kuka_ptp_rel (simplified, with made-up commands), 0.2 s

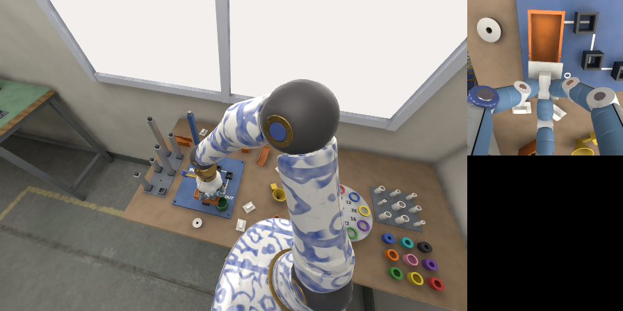R joints -38 29 22 122 -20 33 105, 274 318 134, 0 -1 -100, 86 -51 0, 11, tips 0 -15 146, 11 6 146, -11 6 145. Torso joints 581. Base. Camera 10 168 814, 55 13 -82, 24 -97 0

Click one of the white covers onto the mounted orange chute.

PTP_REL {A1 0.82, A2 -0.10, A3 0.47, A4 0.51, A5 0.22, A6 -0.91, A7 -0.99}
GRIP(0.0)
